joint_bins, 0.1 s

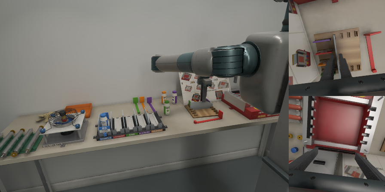R joints 96 50 -103 103 -88 81 -127, 603 -301 169, 0 0 -100, 0 100 0, 128. L joints 81 25 -96 109 -101 83 -9, 531 64 83, -1 0 -100, -100 7 0, 16. Torso joints 791. Base. Camera -518 654 601, 91 -14 -38, -18 -98 -6

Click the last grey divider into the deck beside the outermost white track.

128 128 128 128 128 128 128 255 126 128 127 128 125 127 129 31 128 128 128 128
